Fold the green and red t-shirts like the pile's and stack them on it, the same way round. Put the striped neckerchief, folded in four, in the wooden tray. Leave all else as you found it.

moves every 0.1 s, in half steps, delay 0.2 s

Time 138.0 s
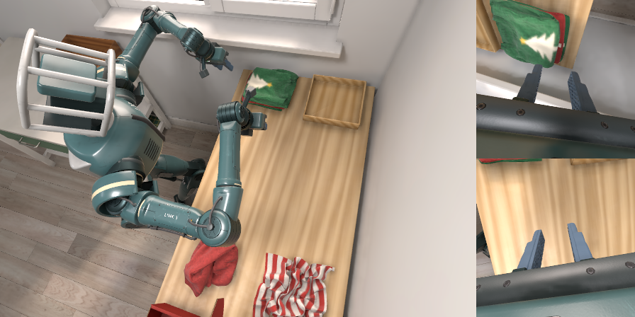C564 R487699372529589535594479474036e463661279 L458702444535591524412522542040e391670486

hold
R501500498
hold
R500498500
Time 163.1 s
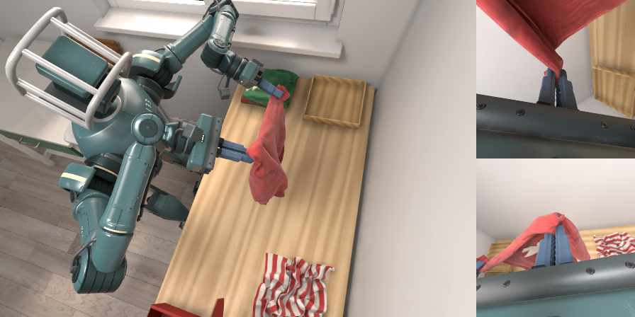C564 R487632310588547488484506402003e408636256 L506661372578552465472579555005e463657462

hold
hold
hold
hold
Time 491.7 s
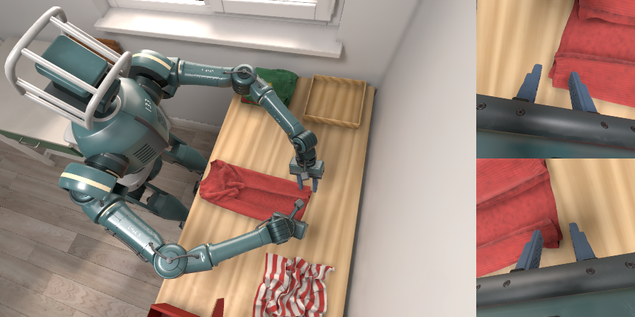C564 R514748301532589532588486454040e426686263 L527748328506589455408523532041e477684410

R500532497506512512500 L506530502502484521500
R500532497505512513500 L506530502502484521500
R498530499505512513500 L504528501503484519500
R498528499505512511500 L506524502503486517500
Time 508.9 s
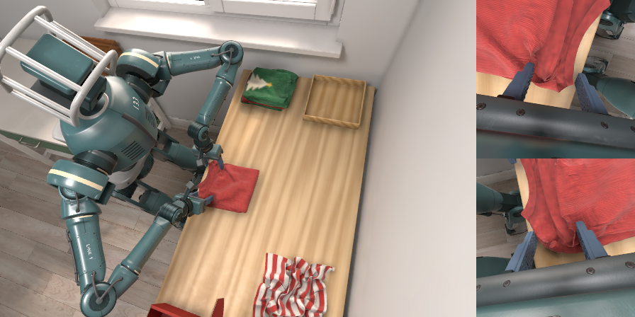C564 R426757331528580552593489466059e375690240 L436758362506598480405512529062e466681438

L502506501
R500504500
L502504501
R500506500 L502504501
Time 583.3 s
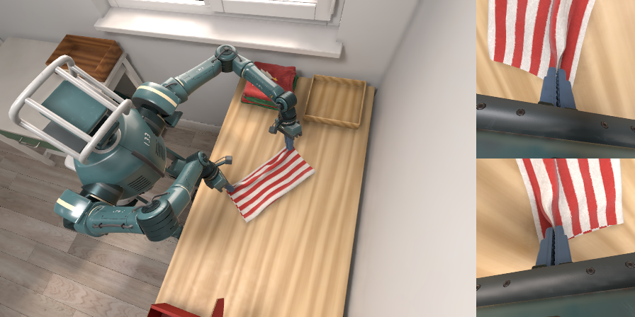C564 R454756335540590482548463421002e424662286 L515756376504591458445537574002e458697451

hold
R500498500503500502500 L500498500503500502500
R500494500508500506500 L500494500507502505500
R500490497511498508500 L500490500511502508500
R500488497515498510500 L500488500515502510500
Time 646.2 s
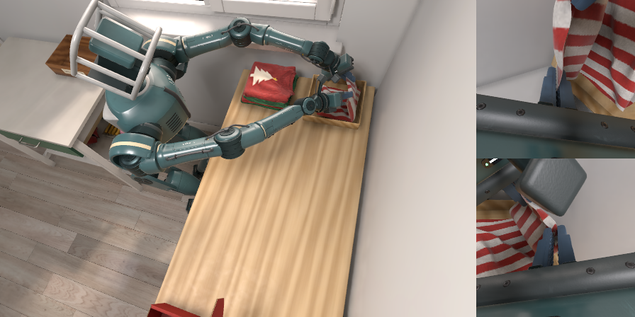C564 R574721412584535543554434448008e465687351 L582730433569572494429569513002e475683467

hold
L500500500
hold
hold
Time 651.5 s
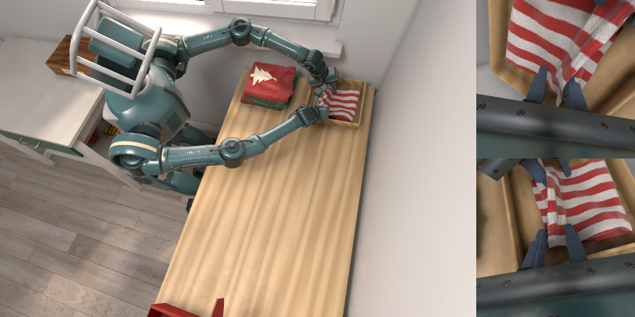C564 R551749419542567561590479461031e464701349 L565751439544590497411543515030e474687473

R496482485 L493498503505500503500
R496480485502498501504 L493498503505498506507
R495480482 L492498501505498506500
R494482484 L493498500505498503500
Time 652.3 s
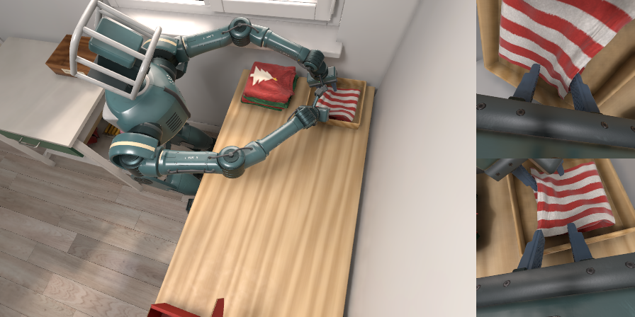C564 R549741412541568561590480462039e465696338 L562750440538592504408537516046e475685471

R483466471496502502500 L493474500505500503500
R480464469494502501503 L491474499507500505500
R478464465493500503500 L492472497505500506500
R478468465493500503500 L492470497504502505503
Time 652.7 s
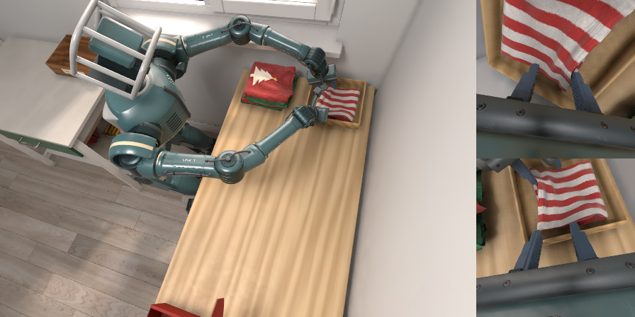C564 R546735407541570559590480461046e464690331 L561745439535593507408534517049e475683470

R475470466493500503500 L492466494500502503500
R472470466492502501504 L490466490499502502500
R472472466491502503500 L489464488499502502500
R471474465491500503500 L489464485498502503504
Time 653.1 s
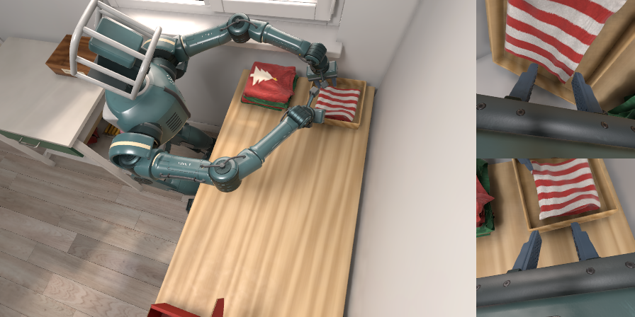C564 R541728400540574555590480462049e462683322 L559739438533594508407531519052e475679469

R469476464491500503500 L490460483
R466474464492502501504 L489460480498502503500
R465476466492502501500 L488460479
R465476466491502503503 L486460478499502502503
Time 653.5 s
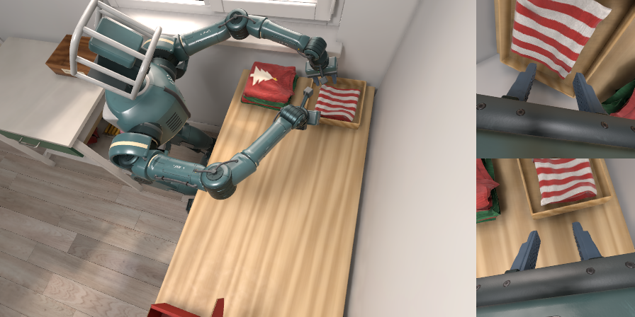C564 R534722392539578549590479463053e459676315 L556731435531595507406529520056e474675469

R465478466491500503500 L484462477496504502500
R467478467491500503500 L484464477494504501500
R467478467489502505500 L486464475494504501500
R464478468488502504505 L483464471493504503503
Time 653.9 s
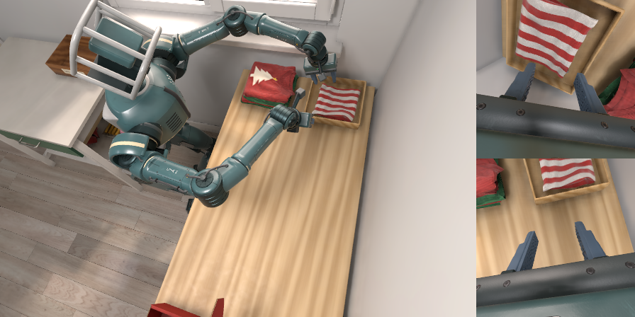C564 R526717385538581544590478463057e454670308 L553722430530595504407528521059e473671469

R461478468489502502500 L480464469493506503500
R463478469491500503500 L478466468494506501500
R462480471489500505500 L478464465493504500500
R462480471489502505504 L479466464492504501503
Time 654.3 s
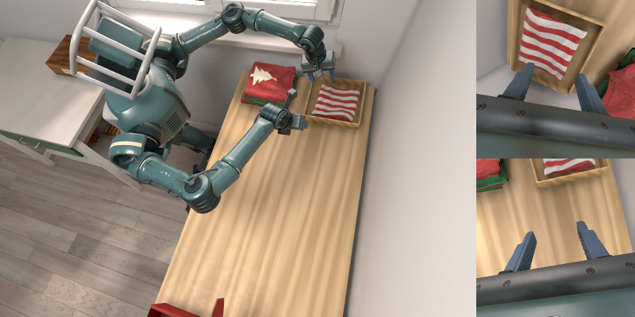C564 R518713378537585537590477464062e450664303 L549714424529596499407528524062e472667469

R464482475491502503500 L481470467493504503500
R470486479492500504500e481480489 L483474471494504501500
R479492485493500503500 L486482478
R486494488 L490488486497502500500
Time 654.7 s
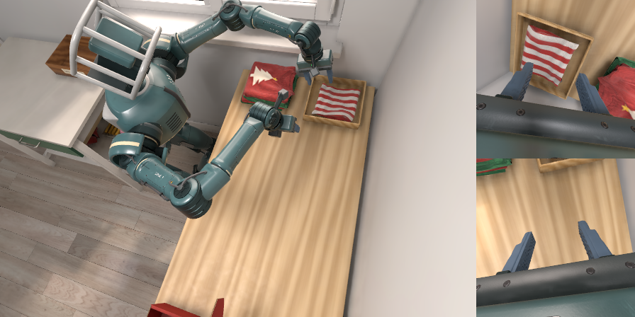C564 R510709373535589530591477465066e445660298 L545707417528596493407529525065e471664468

R492496494 L497494491
R498498499499500502500 L500498497
hold
hold
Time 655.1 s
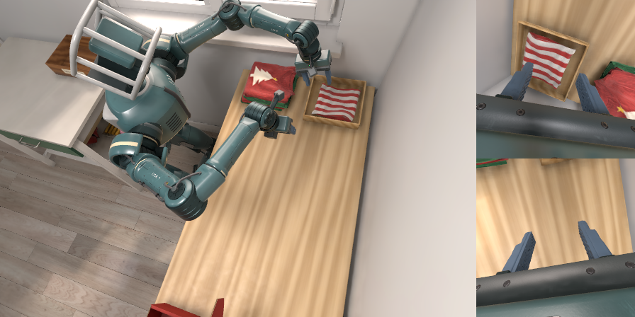C564 R507708371534590528591477465066e442658297 L543705414527596491408529526065e471663468

hold
hold
hold
R499502502
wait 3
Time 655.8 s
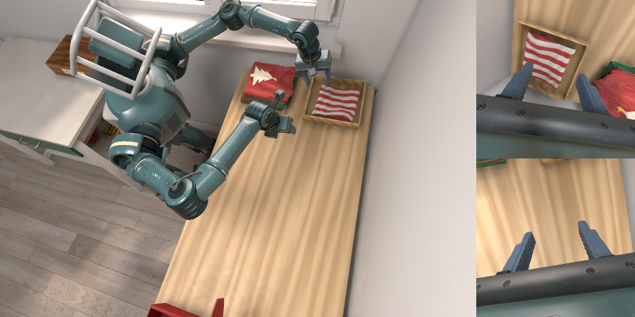C564 R508708371533590528591477465066e443658297 L543705414527596491408529526065e471663468

hold
hold
hold
hold
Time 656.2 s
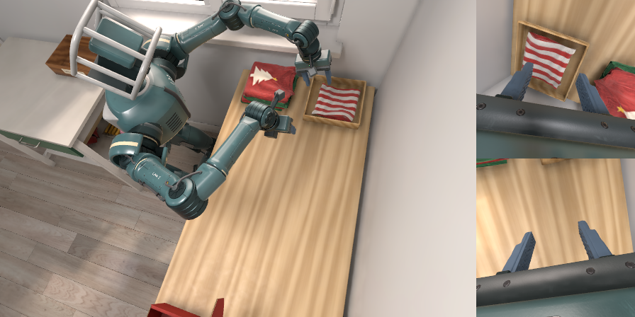C564 R508708371533590528591477465066e443658297 L543705415527596491408529526065e471663468

hold
hold
hold
hold
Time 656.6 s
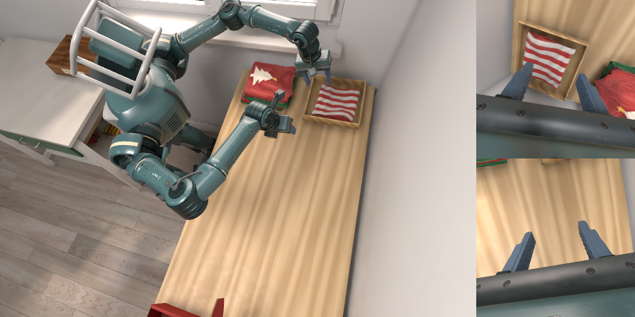C564 R508708371533590528591477465066e443658297 L543705415527596491408529526065e471663468

done
